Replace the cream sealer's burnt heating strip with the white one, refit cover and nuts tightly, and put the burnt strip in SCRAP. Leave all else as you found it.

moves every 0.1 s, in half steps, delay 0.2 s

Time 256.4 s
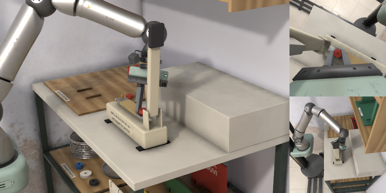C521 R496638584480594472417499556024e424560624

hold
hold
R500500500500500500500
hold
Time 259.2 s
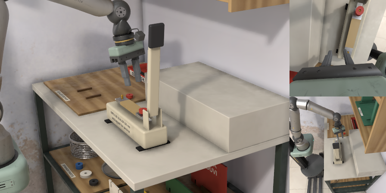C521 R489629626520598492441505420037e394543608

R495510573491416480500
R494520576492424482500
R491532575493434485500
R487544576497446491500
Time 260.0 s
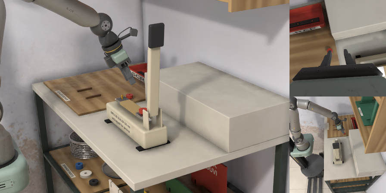C521 R486640658537592515539500408040e394543611

R498528520502490499500
R498516507
R498508501
R500504500
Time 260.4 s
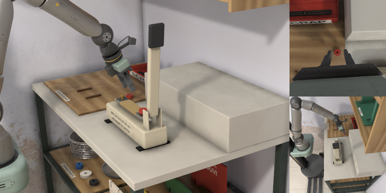C521 R484649666535591521552500415040e399546615

R500502500
hold
hold
hold
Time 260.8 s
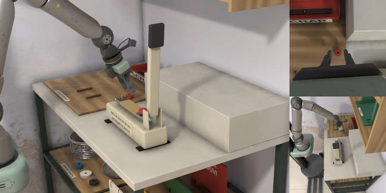C521 R484650666535591521552500415040e399546616

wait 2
R500506500
R500510500
R500516500
R500520500
R500520500
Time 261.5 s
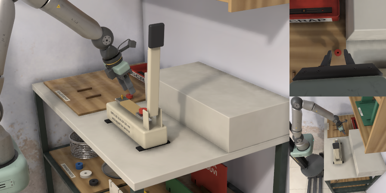C521 R484652666535591521552500415040e400546616

R500518500
R500512500
R500508500
hold
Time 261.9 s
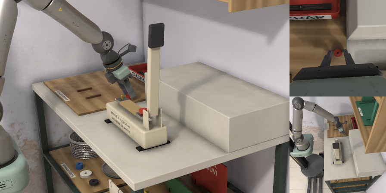C521 R484655666535591521552500415040e402547618

R500502500
R500500500500500500477
hold
hold
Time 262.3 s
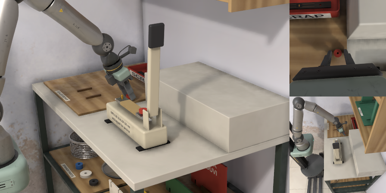C521 R484657666535591521552500415040e402547618

hold
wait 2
R500494500500500500490
R500484500
R498470494
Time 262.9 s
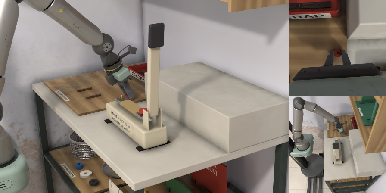C521 R484657666534591521552500415024e402547618

R498458488
R497444478
R495434466
R492430450
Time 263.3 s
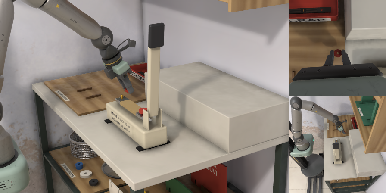C521 R484649664535591521552500415024e399546615

R490434438
R489446428
R489458422
R486470414
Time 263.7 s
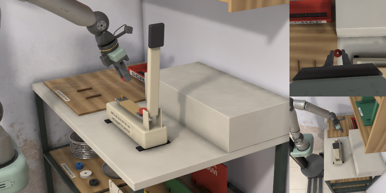C521 R482634652535591522552500415024e390541603

R486478408
R492486412
R496492419
R501502434
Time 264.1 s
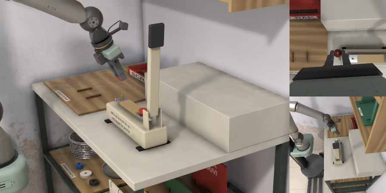C521 R479627633535591522552500415024e381540592

R506510449
R509516470
R507516483
R504512494
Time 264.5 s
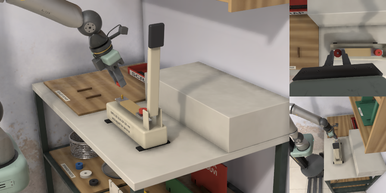C521 R480628620534591521552500415024e378540588

R502508499
hold
hold
R500500500
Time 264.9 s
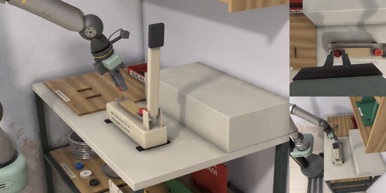C521 R480631618534591521552500415024e379540589

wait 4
R498502501
hold
R499506503
R501510502
R500512500
R499510498
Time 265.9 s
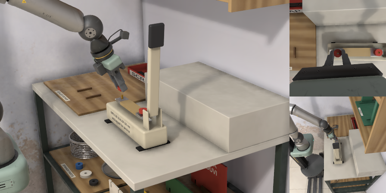C521 R480632618534591521552500415024e380540589

R500510500
R500510500
R500512500
R500512500
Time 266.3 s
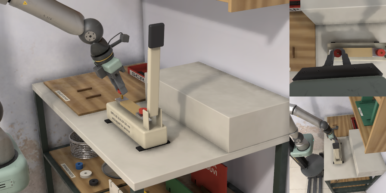C521 R480634618534591521552500415024e381540590

R500512500
R500510500
R500510500
R500500500
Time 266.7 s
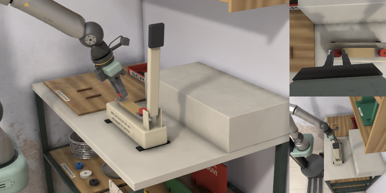C521 R480637618535591521552500415024e382540591

hold
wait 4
R500500500500504500500
R500500500500524500500
R500500500500546500500
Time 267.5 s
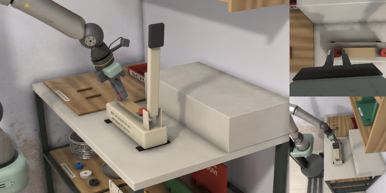C521 R480637618535591521552500414024e382540591

R500500500500558500500
R500500500500564500500
R500500500500566500500
R500500500500570500500
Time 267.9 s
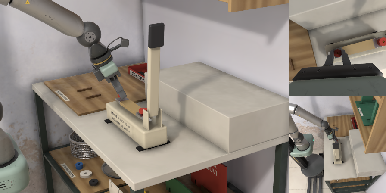C521 R480637618540591507518500402024e381540591

R500500500500578500500
R500500500500584500500
R500500500500596500500
R498500501500608500500
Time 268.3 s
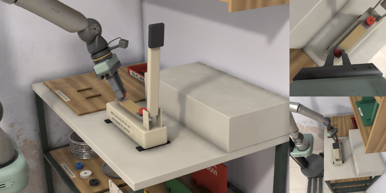C521 R480637618538591487469500405024e384540595

R500500500499614498500
R500500500499616498504
R500500500499616498500
R498500501499616498500
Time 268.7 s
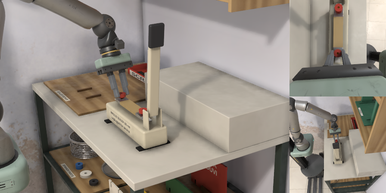C521 R480637618518591463410499456024e396543606

R499500503499604498500
R501500502499586498500
R501500502499552498500
hold
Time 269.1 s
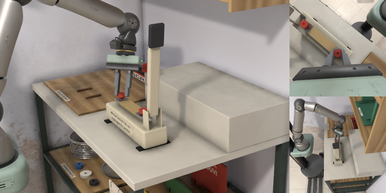C521 R479637617484591462408500539024e409549615

R501500502500502500500
hold
R503500501502498499510
R501500502502480499500
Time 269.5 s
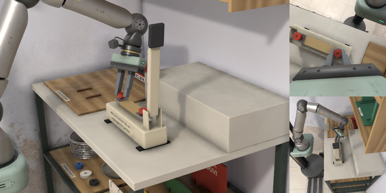C521 R479637618476591467419500559024e412551617

R500500500503456497500
R499500496508426497500
R501500497510400499500
R501500502508388499500
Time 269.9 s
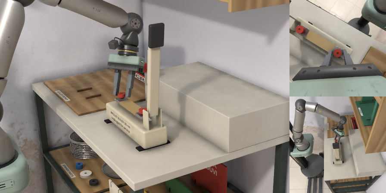C521 R479637617489593464404500529034e407548613

R501500502509384501500
R503500501509384503500
R503500501508386506500
R501500502506390506500
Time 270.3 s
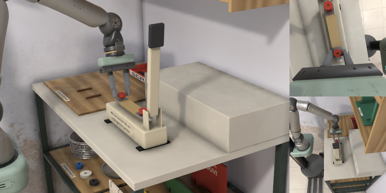C521 R480638618514595471411500454034e397543606

R500502500504398507500
R500500500503404509500
R501500502501404510500
R501500502499402509500
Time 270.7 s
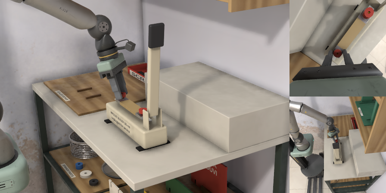C521 R480638618525597493473500404034e389541597

R498502501498400507500
R498502501496400508500
R498500501494394508500
R501500502494388506500
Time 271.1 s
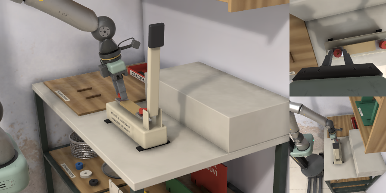C521 R480638618517598509546500411034e389541596

R500502500491384505500
R498500501491384503500
R498500501490384501500
R499500498491384499500
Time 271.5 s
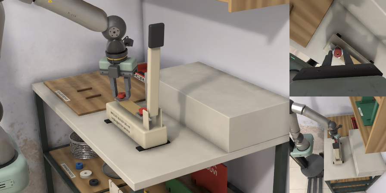C521 R479638618503599512597500477034e396542597

R501500497491384497500
R499500498492384494500
R500502500494396494500
R500500500496414493484
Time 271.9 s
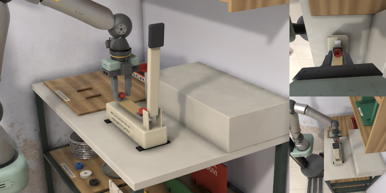C521 R479638618497600504579500561034e400543598

R500500500498460494500
R500500500499518498500
R500500500500568500500
R500500500500600500492
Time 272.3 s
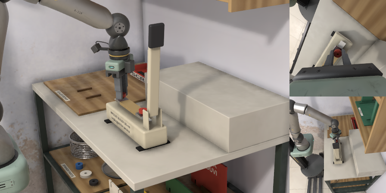C521 R479638618500600500544500590025e399543598

R500500500500614500500
R500500500500616500500
R500500500500616500500
R500500500500616500500
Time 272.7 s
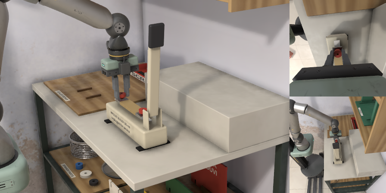C521 R480638618500600500594500535024e399543599

R500500500500616500500
R500500500500616500500
R500500500500616500500
R500500500500616500500
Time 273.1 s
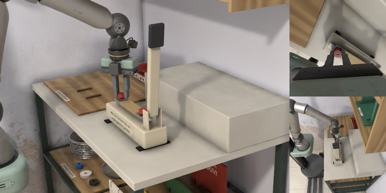C521 R480638618500600500580500440024e399543600

R500500500500616500500
R500500500500616500500
R500500500500616500500e496500512
R500500500500618500500
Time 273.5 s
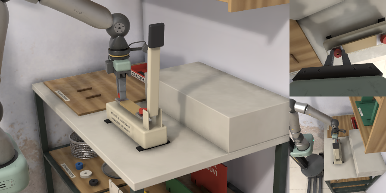C521 R480638618500600500514500401024e399543601

R500500500500616500500
R500500500500616500500
R500500500500616500500
R500500500500616500500
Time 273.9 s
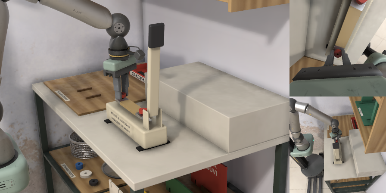C521 R480638618500600500424500435024e398543603

R500500500500616500500
R500500500500616500500
R500500500500604500500
R500500500500588500500
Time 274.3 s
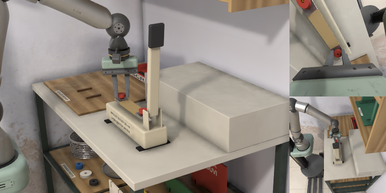C521 R480638618500600500402500519024e398543605

R500500500500558500500
hold
R500500500500504500500
hold
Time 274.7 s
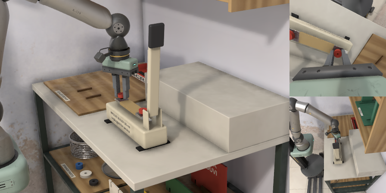C521 R480638618500600500419500559024e398543606

R500500500500498500510
R500500500500482500500
R500500500500458500500
R500500500500428500500
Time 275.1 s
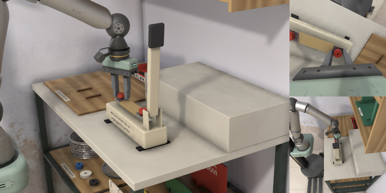C521 R480638618500600500416500555034e398543605

R500500500500402500500
R500500500500388500500
R500500500500384500500
R500500500500384500500
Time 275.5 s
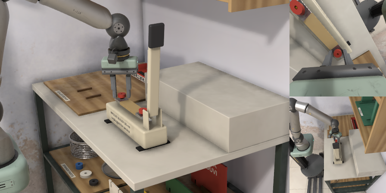C521 R479638618500600500400500500034e398543604

R500500500500384500500
R500500500500384500500
R500500500500384500500
R499500498500384500500
